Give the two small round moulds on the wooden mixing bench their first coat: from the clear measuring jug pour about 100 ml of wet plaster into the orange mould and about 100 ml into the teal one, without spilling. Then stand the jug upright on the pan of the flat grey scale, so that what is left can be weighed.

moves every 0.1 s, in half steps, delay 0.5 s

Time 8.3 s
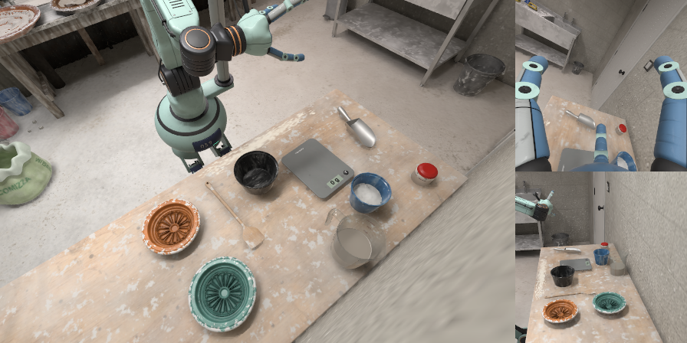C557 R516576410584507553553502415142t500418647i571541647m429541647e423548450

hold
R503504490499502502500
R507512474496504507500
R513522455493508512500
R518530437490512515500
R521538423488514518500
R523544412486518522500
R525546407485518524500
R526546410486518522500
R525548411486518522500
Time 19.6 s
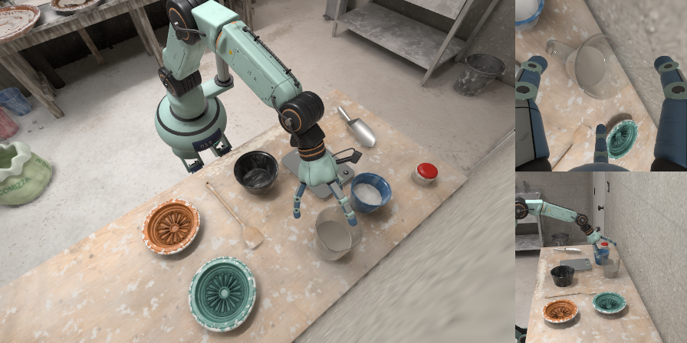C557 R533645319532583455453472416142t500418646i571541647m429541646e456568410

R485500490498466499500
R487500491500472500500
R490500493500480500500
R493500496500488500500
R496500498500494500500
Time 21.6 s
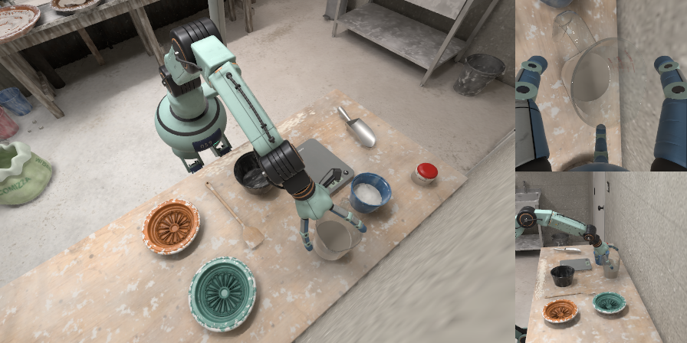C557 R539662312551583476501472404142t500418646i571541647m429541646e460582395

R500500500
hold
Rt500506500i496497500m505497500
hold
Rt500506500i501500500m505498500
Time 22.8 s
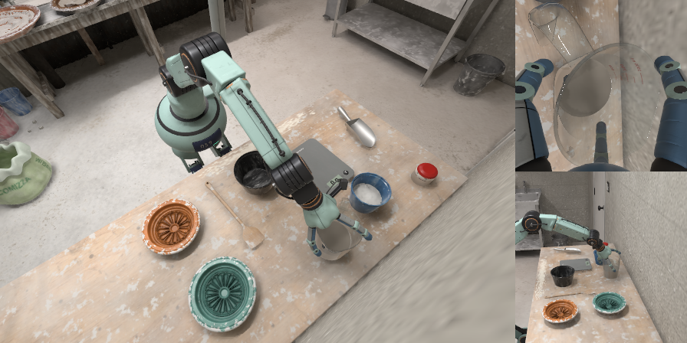C557 R542667310551582476500472404136t500426646i571541646m437536647e463587393

Rt500502500
Rt500502500
Rt500501501i494496502m506496501
Rt500512502i478488506m521488502
Rt500526501i461478505m538479498
Rt500534498i449471500m548473492
Rm548473492
Rm548473492
Rt500532498i451474500m549473491
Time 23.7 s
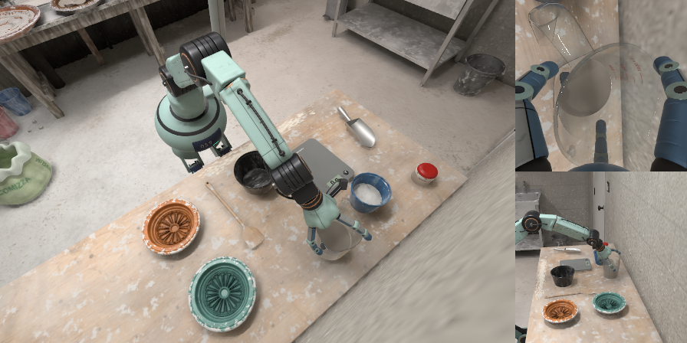C557 R542667310551582476500471404126t500433647i568539647m441533647e462587393

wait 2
R497486501
R493466501501502498500
R478440504502508496500t500533498i453476500m550475491
R454426509507512495500
R422436517513518493500
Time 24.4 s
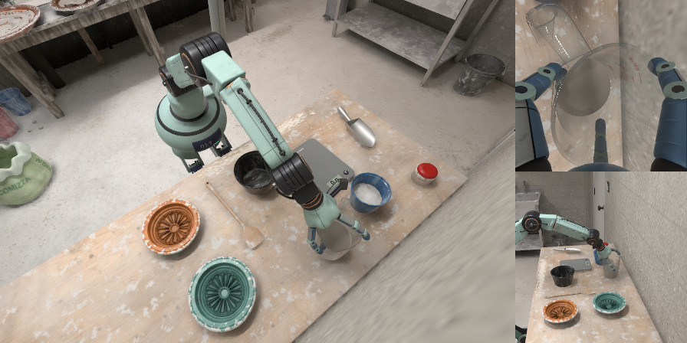C557 R542667310551583476500472404122t500435648i566536648m441532647e463587393

R401456519516522491500
R393476522518524487500
R391486521520526488500
R390490522520526488500
R390492522518526487500i455476500m551477491
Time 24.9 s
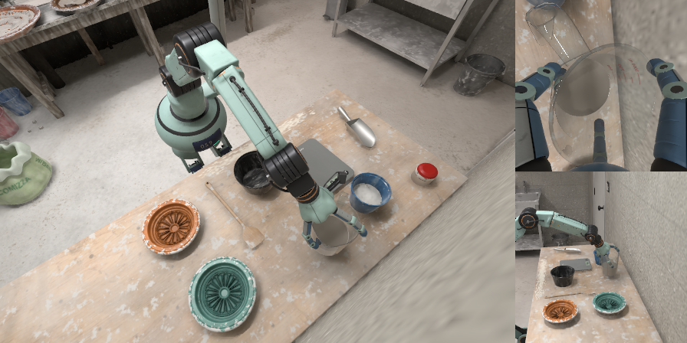C557 R535656311552582476493476403122t500434648i564536648m440531647e455577398

R390494522518526484500
R390496522518526484500
R392496523516524484500
R390498522517526482500
R389498524515526481500
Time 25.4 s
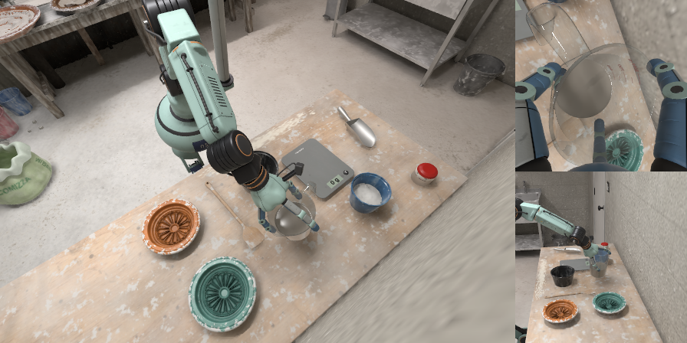C557 R507651317556579476468494405122t500435648i564536648m440531647e441564407

R392498523515524481500
R394498524514524478500
R394500524512526477500
R401500524511524479500
R416500521510520482500
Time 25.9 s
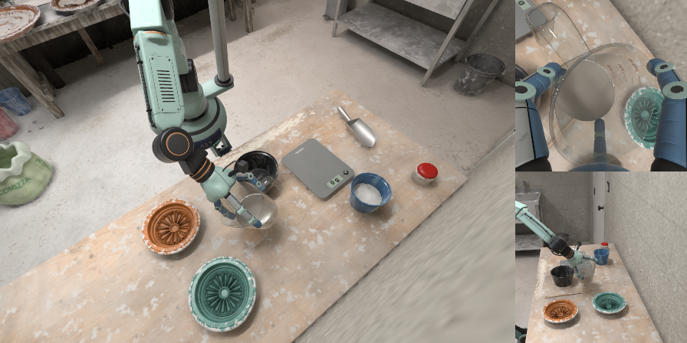C557 R477650324563573472447514417122t500435648i564536648m440531647e430557415

R440500515508514486500
R459500509506508489500
R479498505503504495500
hold
hold
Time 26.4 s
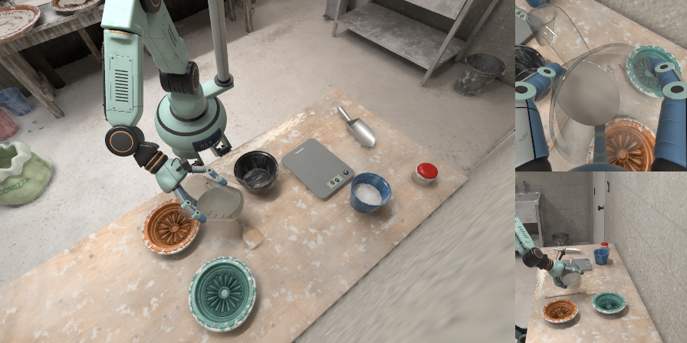C557 R450650330569563464434533433121t500435648i564536648m441532647e423555418

hold
hold
R498498499503500490500
R496502495505500482500
R491506491506500476500
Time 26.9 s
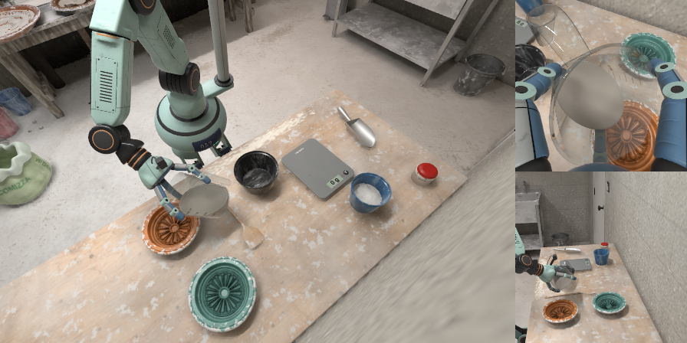C557 R443650332570560461432539438121t500435648i564536648m441532647e421555418

R491508491508500473500
R492510493509500471500t500534497i451473497m551473489
R491512495508500473500t500536496i450472496
R490510497507500479500
R494506499504500484500
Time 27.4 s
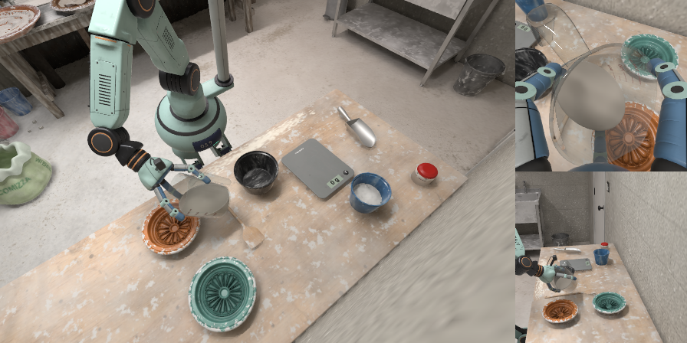C557 R442651331574555462435545439121t500435648i564536648m441532647e419557413

R497500501503500490500
R499500502501500494500
Rt500536495i451472495m553472489
R497498501502500496500
hold
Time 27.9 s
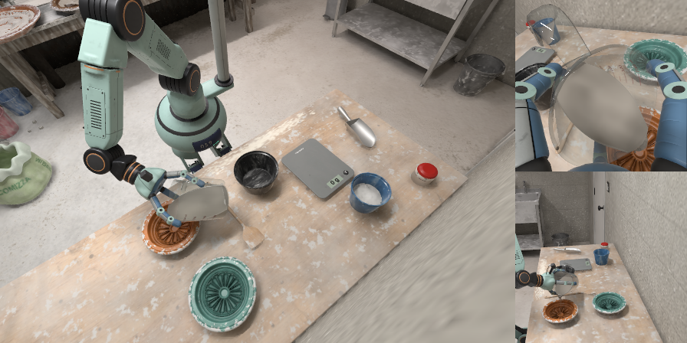C557 R440654329585540465447562442121t500436648i562536647m439532646e413563402

R499498502502500496500
R500500500
hold
R499498502500500496500
R499498502
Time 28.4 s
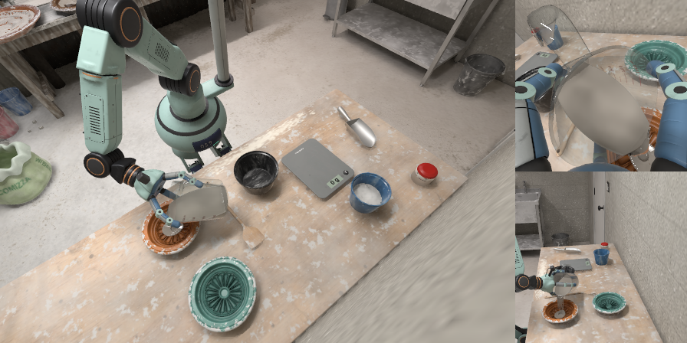C557 R440654329586537465449564443120t500436648i562536647m439532646e412564401

hold
R498498499502500496500
hold
hold
R499498502502500496500
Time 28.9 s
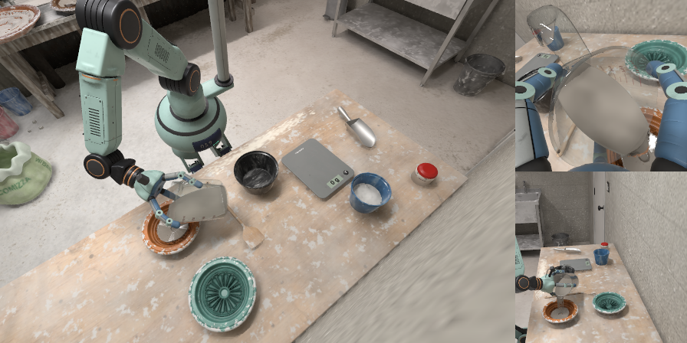C557 R440655329587536465450565443120t500436647i561536647m439532646e412565400

hold
R500496500499500502500
R502492501496500507500
R505486503494500515500t500537495i452471495m554472488
R509482505494500524500
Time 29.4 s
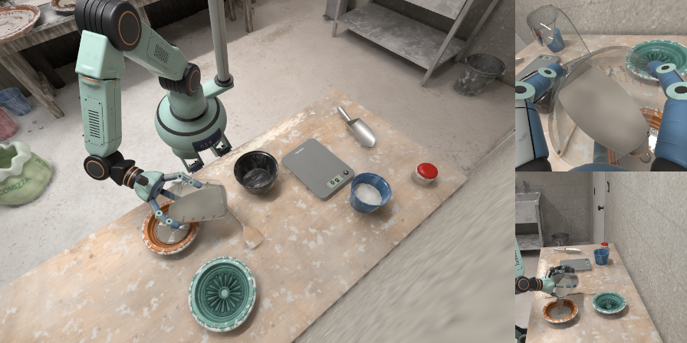C557 R440655329587535466451566443120t500436647i561536647m439532646e412566400

R509480505493500526500
R507482504493500526500
R505486503493500521500
R504488502497500514500
R501492503499500506500
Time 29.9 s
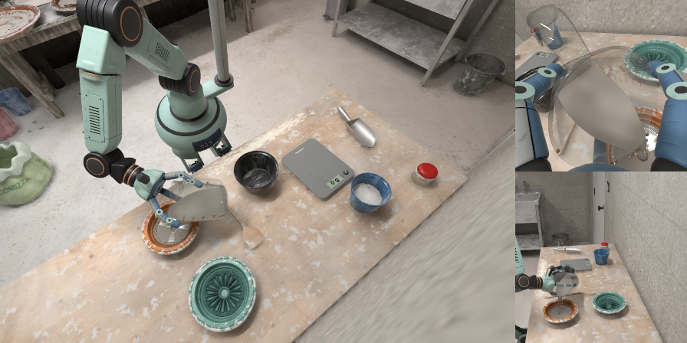C557 R441653329584541465446560441120t500436647i561536647m439532646e415562405

hold
hold
hold
hold
hold
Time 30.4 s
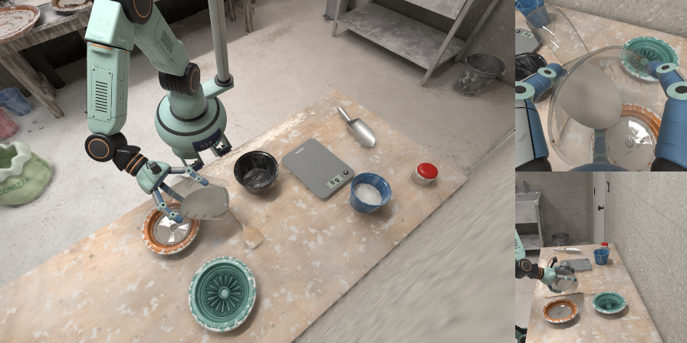C557 R442651330574555462435545439120t500436647i561536646m439532646e420557414

hold
hold
hold
hold
hold
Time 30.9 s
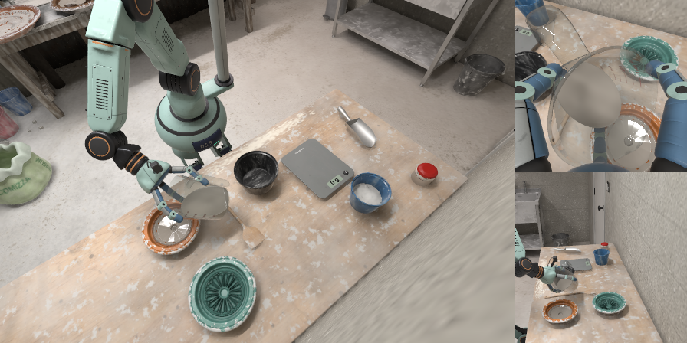C557 R442651330574555462435545439120t500436647i561536646m439532646e420557414

R511496488500494500500
R525492475501490503500
R542490459501484503500
R553490449500478504500
R558490443499476502500
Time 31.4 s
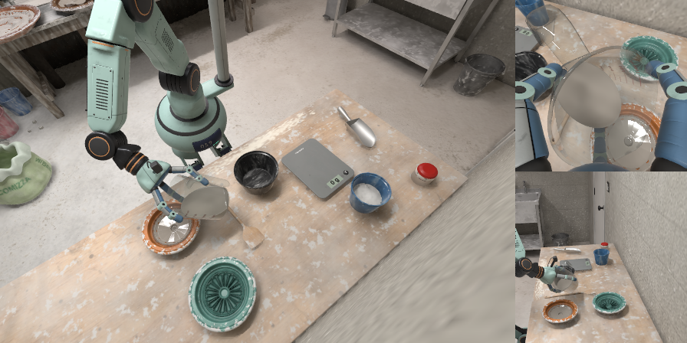C557 R442651330574555462435545439120t500436647i561536646m439532646e420557414

R561490438499476502500
R563494438500476500500
R563496438501476498500
R563500438502476496500
R561502438503474495500
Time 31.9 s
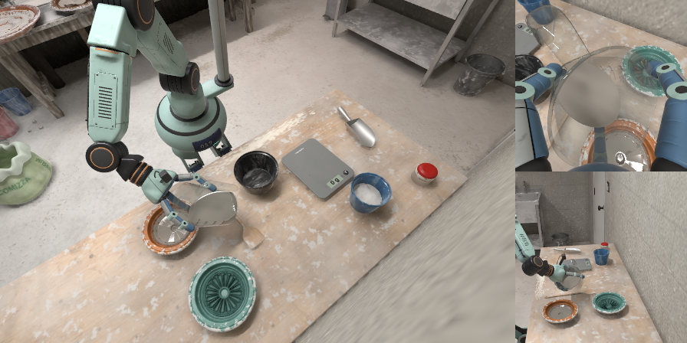C557 R452649320576559473443542430120t500436647i561536646m439532646e421562404

R558504443502476492500
R554504447502480492500
R540502460504484493500
R526502473503490495500
R512500486
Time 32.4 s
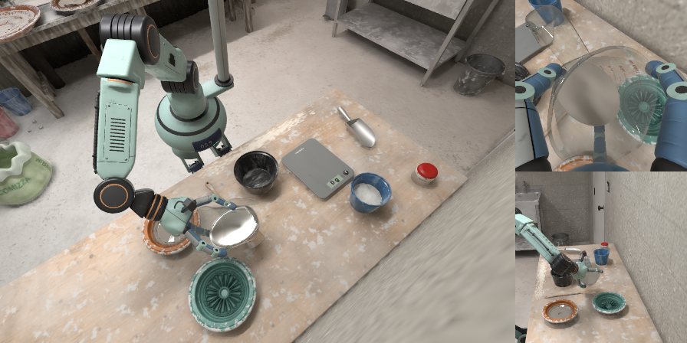C557 R469649304580559493461543419120t500436647i561535646m439532646e425578386

hold
hold
hold
R498500499506500494500
R497502496510500490500
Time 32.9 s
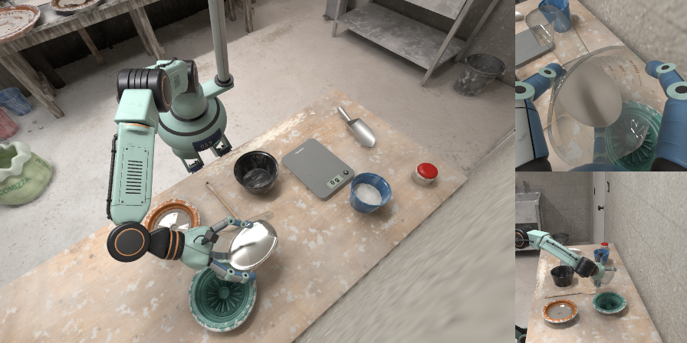C557 R480651293582556508476547415120t500436647i561535646m439532646e427595373

R495508493516500484500
R493512492519500481500
R493514492522500480500
R495512493520500479500
R494510494517500482500
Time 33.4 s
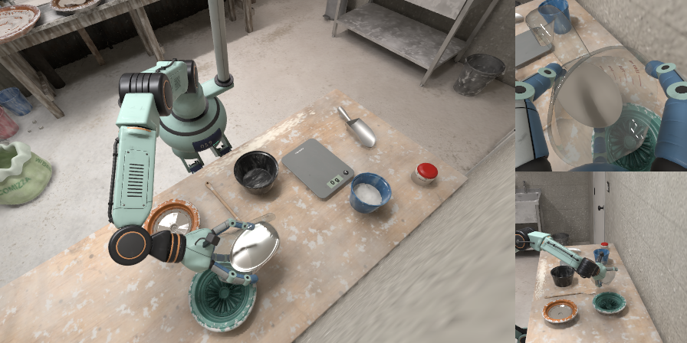C557 R480651293584554508477549416120t500436647i561535646m439532646e426597372

R495508497512500486500
R496504498508500493500
R498500499505500496500
hold
hold
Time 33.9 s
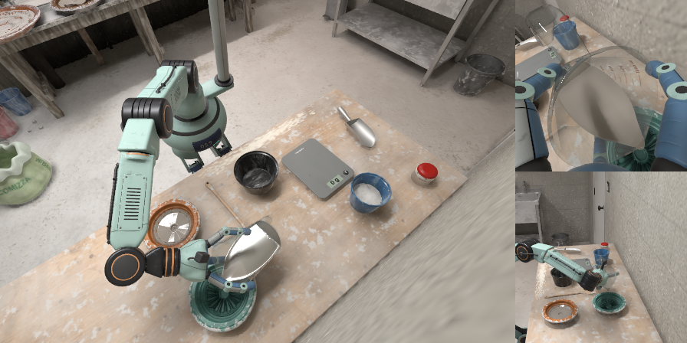C557 R479654291591537516487565425120t500436647i561536646m439532646e423612365

R500500500503500499500
R498500499504500497500
hold
R497498501502500496500
R499500502
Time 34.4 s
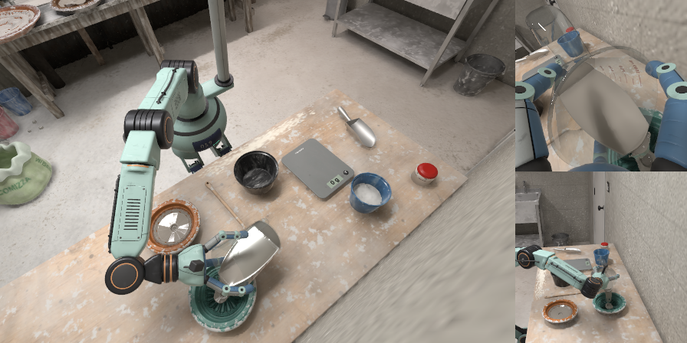C557 R479655290593532518490569428120t500436647i561536646m439532646e422615364

hold
R500498500504500497500
R500498500
hold
R498498499501500498500
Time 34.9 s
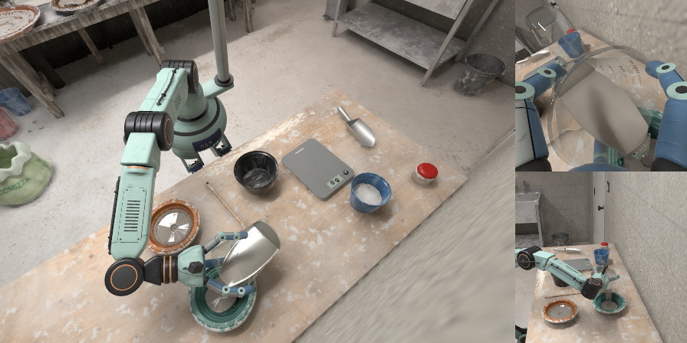C557 R478656290594530518491570429120t500436647i561536646m439532646e422617364

R498498499504500497500
hold
R501498503499500502500
R502494505493500505500
R505486507487500511500
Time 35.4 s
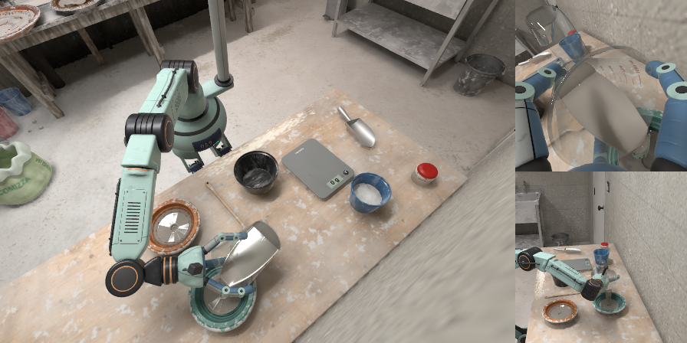C557 R479656290594529518492571430120t500436647i561536646m439532646e421618363

R506480510483500518500
R506480510480500521500
R507482508481500519500
R506484506485500515500
R503488504490500510500
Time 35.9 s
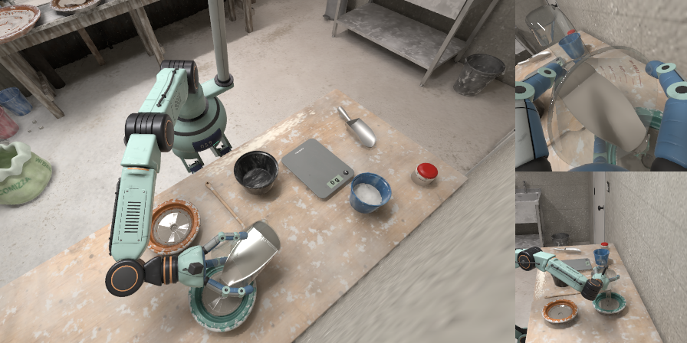C557 R479656290593532518490569428120t500436647i561536646m439532646e422614365

R499494502494500506500
hold
hold
hold
hold
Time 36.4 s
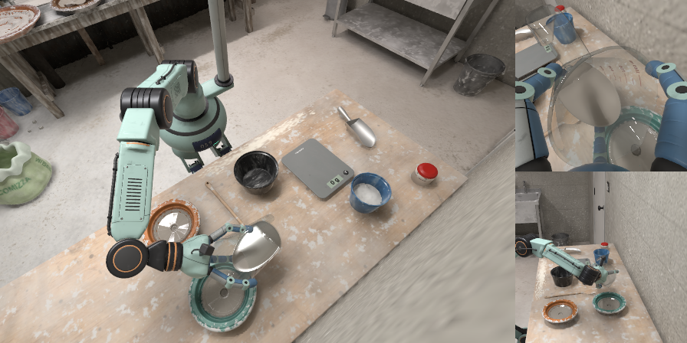C557 R481652292586550510479553418120t500436647i561535646m439532646e426600371

hold
hold
hold
R509490514499496502500
R519480528494492506500
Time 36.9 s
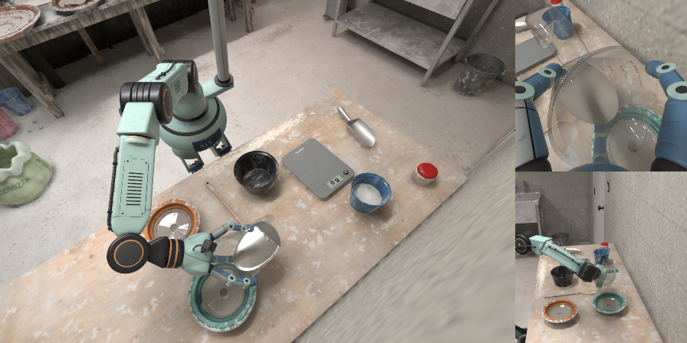C557 R480652292585551510479552417120t500436647i561535646m439532646e426599371

R530470546491488509500
R539464562487484511500
R547462573482480513500
R550462579481476515500
R553466583479476514500
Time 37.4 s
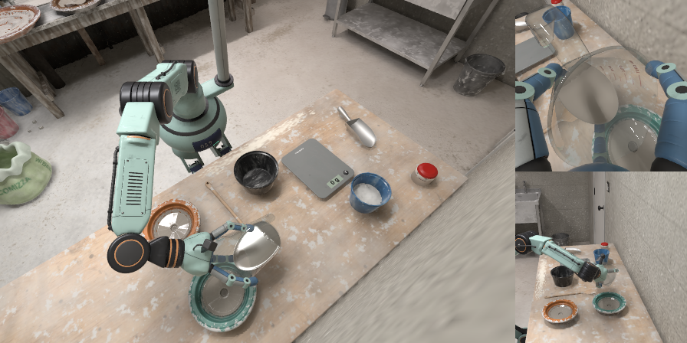C557 R482650295584553511480550415120t500436647i561535646m439532646e427596373

R554472586479476514500
R554476589477474513500
R554482586478474511500
R555486587478476511500
R554490589477476508500
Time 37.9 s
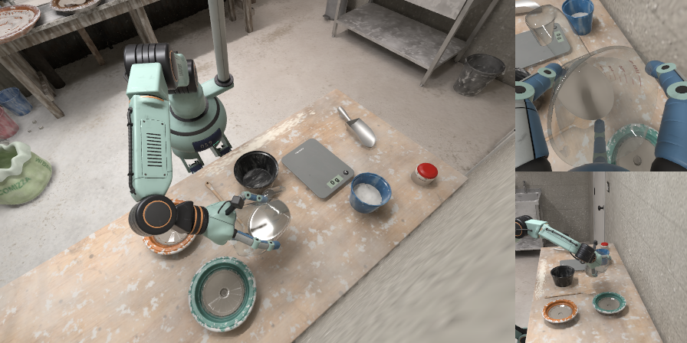C557 R495642314574565515491532406120t500436647i561535646m439532646e435578388

R553492588476476507500
R554494589477474506500
R554496589477474506500
R553498590478476504500
R552500589478476502500
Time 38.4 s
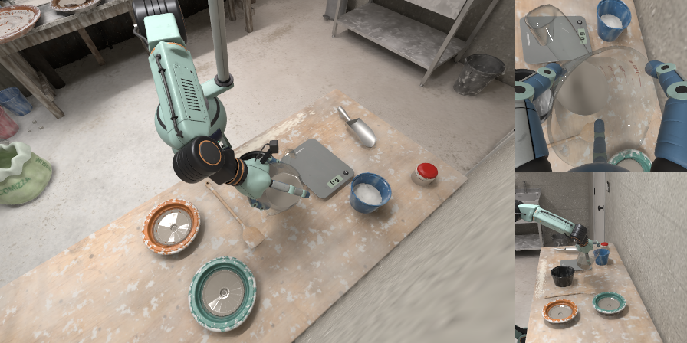C557 R509638335564576515509512401120t500436647i561535646m439531646e441564406

R550502588478476502500
R553508588478474502500
R551518587481476501500
R541542572485480499500
R530564555490484497500
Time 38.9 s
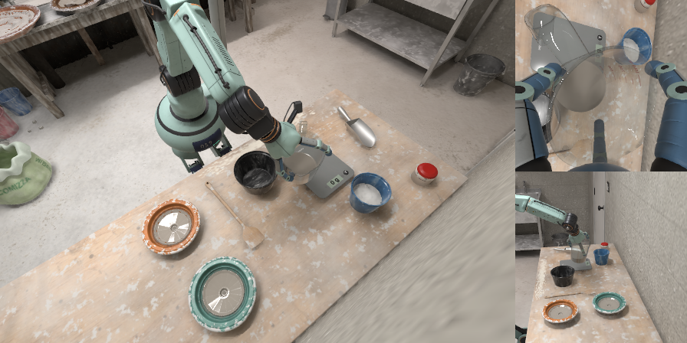C557 R525639359556582510532490406120t500435647i561535646m439531646e442557421

R518572535494490499500
R509566516
R503552506500498500500
R499536502
R497524501
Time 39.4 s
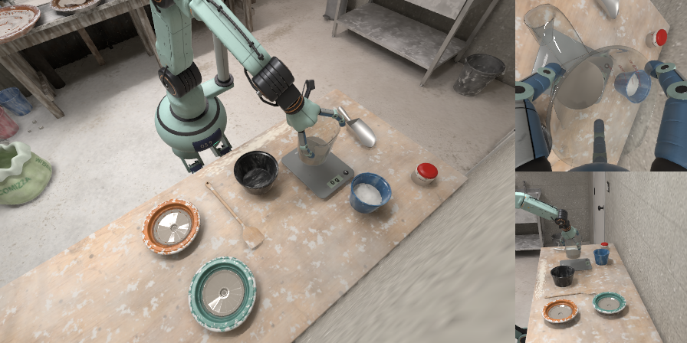C557 R538646381554584507551474418120t500435647i561535646m439531646e445556427

R498516499
R500506500
hold
hold
R498504499498500499500t500530498i463479500m542479495
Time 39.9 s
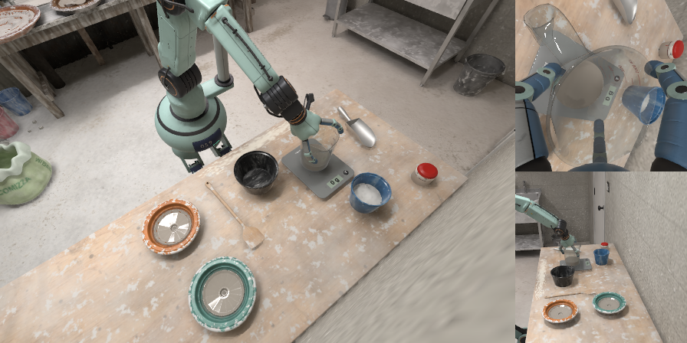C557 R540661384554584507554473420120t500435647i561534646m439531646e450559424

Rt500510501i487493503m515493502
R498502499t500499500i500500501m499501500
R498500499t500497500i502501501m497502500
R497500501t500495500i503501501m496502500
R496498500t500483499i507504501m489508500
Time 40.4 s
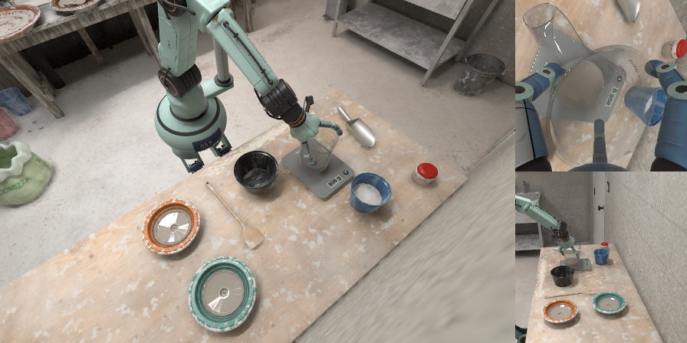C557 R540662384554584507553473420120t500435647i562534646m440531646e450559424

R496494500t500485499i507505500m491508500
R494490499t500491500i504503500m495506500
R492484498t500499500i500501500
R488474498i498499500
R479458498t500501500m501500500
